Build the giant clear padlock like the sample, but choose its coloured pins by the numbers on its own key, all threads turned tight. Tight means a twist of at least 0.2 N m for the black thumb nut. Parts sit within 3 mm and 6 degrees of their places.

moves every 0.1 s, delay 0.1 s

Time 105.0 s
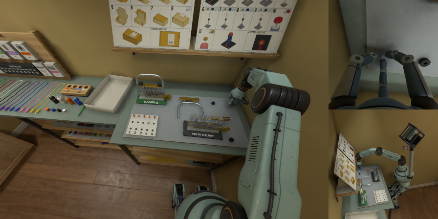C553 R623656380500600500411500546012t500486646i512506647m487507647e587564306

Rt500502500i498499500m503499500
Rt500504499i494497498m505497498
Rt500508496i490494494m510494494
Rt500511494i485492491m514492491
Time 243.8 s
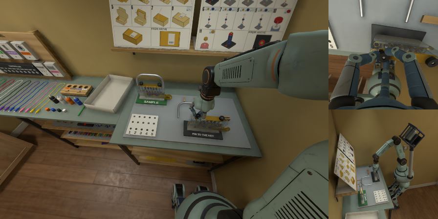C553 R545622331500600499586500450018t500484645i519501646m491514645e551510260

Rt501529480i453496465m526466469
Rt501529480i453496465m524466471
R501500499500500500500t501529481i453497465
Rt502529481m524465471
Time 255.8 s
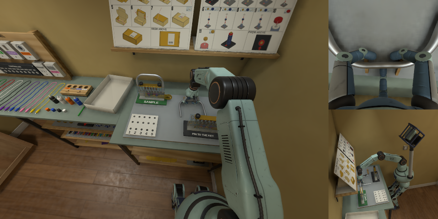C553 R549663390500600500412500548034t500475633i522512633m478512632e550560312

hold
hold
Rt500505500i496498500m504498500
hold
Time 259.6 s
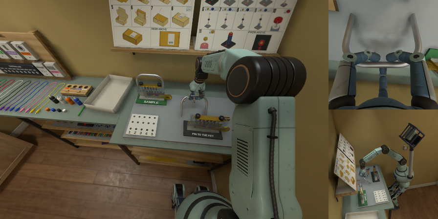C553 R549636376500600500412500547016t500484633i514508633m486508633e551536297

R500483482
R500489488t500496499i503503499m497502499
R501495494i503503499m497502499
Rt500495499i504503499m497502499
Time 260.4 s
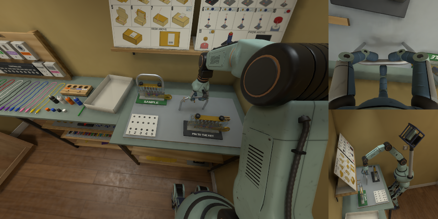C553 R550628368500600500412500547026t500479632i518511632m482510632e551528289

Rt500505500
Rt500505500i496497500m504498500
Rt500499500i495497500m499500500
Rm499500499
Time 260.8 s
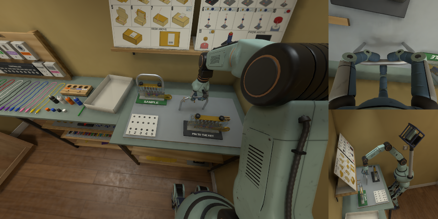C553 R550628368500600500412500547020t500483633i516509633m484509633e551528289

Ri495498499
Ri494497499
hold
R500500500i495498500
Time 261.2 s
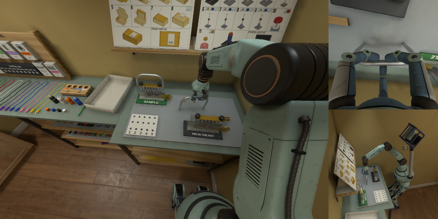C553 R550628368500600500412500547018t500482633i511506633m482510633e551528289

Ri494498499
Ri494498499
Rt500503498i496499497m504498498
Rt500507496i491496492m510495494
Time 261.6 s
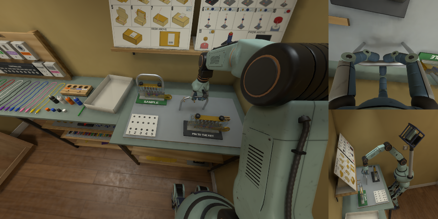C553 R550628368500600500412500547016t500482633i508503634m481510633e551528289

Rt500511493i486493487m516492489
Rt500510494i484493486m517492488
Rm517492489
R500498500t500507496i485496489
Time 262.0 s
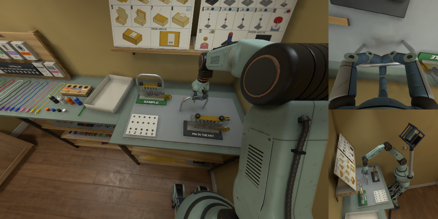C553 R550628368500600500412500547008t500489629i506499630m483509631e551528289

R500489499
R501478498
R504464492500502500500m516491489
R507453485500503500500
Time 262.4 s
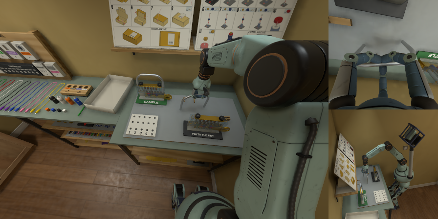C553 R550622367500600500412500547008t500489630i506499631m483509632e551526287

R509449478500504500500
R510449473500504500500t500507495
R511453468500505500500
R511456463500505500500
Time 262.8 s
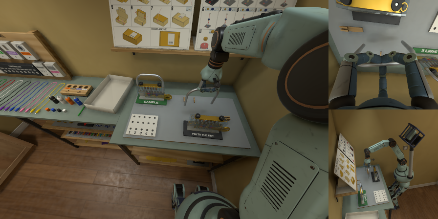C553 R555597355500600501415500553008t500489630i506499631m483508632e553514270

R511463457499505500500
R511471454499505500500
R509483455499504500500
R506494460499503500500
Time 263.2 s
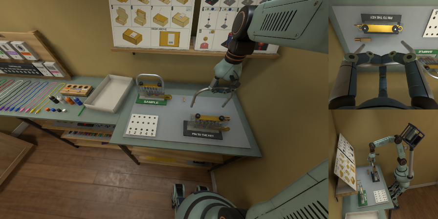C553 R559585338500600501419499559008t500489630i506499631m483508632e553508255

R503503473
R501507486
R501506495
Ri485497488
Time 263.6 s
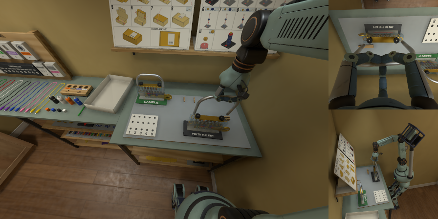C553 R560587328500600500420500560008t500489630i506499631m483508632e553505243

hold
hold
hold
R500501501499502500500
R499504501498503500500
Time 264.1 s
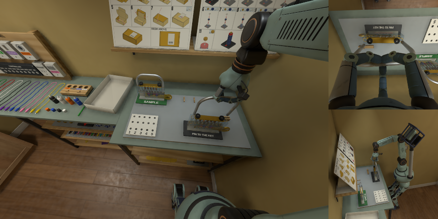C553 R560587328500600500420500560008t500489630i506499631m483508632e553505243

R499506501497504500500
R499508500496506501500m516491490
R499507500497505501500
R499506500498503500500
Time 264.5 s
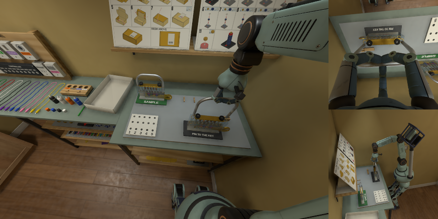C553 R560590328499600495425503566008t500489630i506499631m483508632e553506247

Rm516491489
R500501500
R500500500
hold
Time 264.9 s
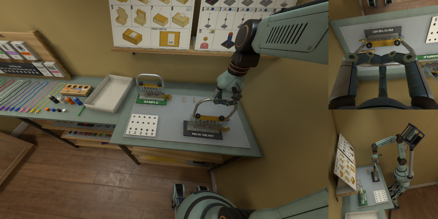C553 R559591328499600494426504567008t500489630i506499631m483508632e553506248

hold
hold
R500502500501499500500
R500504500i484497488
R500505500
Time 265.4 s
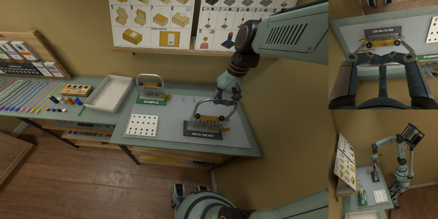C553 R559592328499600494425503566008t500489630i506499631m483508632e553506248

R500505500500499500500
R500504500
R500504500
hold
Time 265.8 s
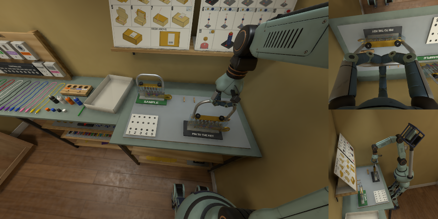C553 R559594328499600494425503566008t500489630i506499631m483508632e553506248

hold
hold
R500508500
R500517500
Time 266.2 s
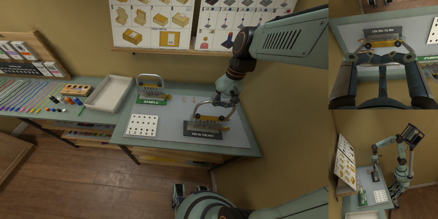C553 R559595328499600495425503566008t500489630i506499631m483508632e553507249

R500523500
R500524500
R500519500
R500512500
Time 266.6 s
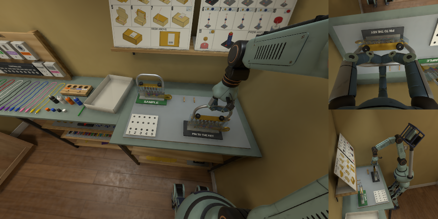C553 R559604328499600494425503566008t500489630i506499631m483508632e554507252

R500506500
hold
Ri484498488
hold
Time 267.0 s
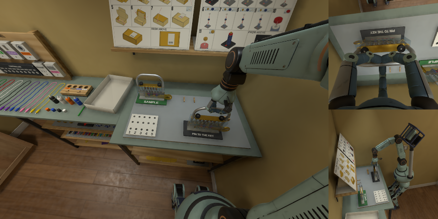C553 R559607328499600495425503566008t500489630i506499631m483508632e554508253

Rm516491490
hold
R500500500
hold
hold
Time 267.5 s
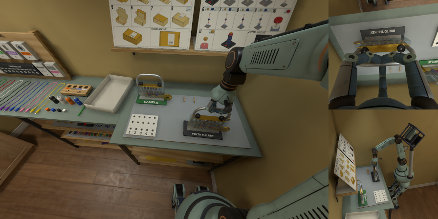C553 R559607328499600495425503566008t500489630i506499631m483508632e554508253

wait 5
Rt500506495i486497488m515491490
Rt500502498i493500495m508496496
Rt500499500i501501500m501500500
Rt500496500i503503500m498501500
Rt500494500i504504500m497502500
Rt500488501i516512501m491506500
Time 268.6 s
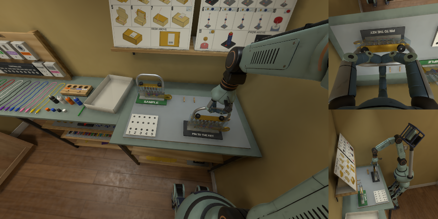C553 R559607328499600495425503566011t500487630i507499631m482509632e554508253

Rt500486503i521517501m486509503
Ri516513502m491507502
Ri507506501m499502499
Ri501501501m504498498
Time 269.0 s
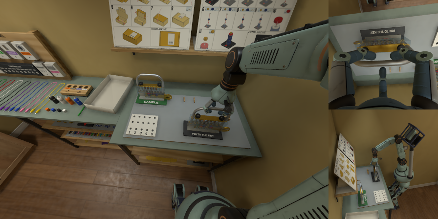C553 R559607328499600495425503566044t500472632i525514632m470516634e554508253

Ri499499501m504498499
Ri499499500
hold
R500494500
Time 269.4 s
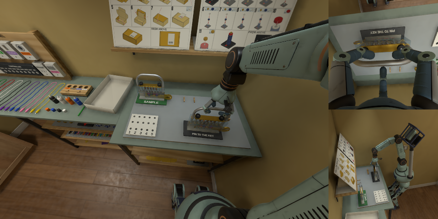C553 R559607328499600495425503566043t500471633i526515633m474515633e554508253

R500485499t500499500
R500476496t500495504i507504507m493504507
R499470492t500493506
R498466482t500494505
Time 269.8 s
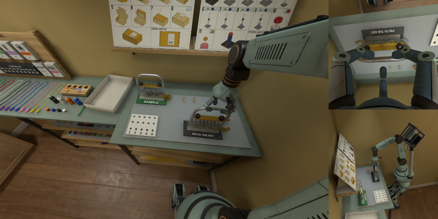C553 R559599327499600495425503566050t500468635i529517636m471517637e553506248

R497462470
R497467469t500498501
R498477476t500499500
R499487487
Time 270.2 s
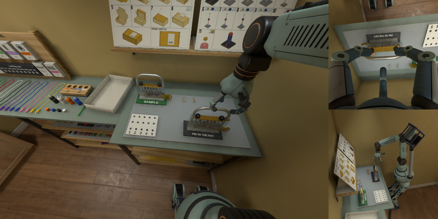C553 R558586317499600495425503566058t500463639i532518639m468519640e552504236

hold
Rt500499501
hold
R500500500
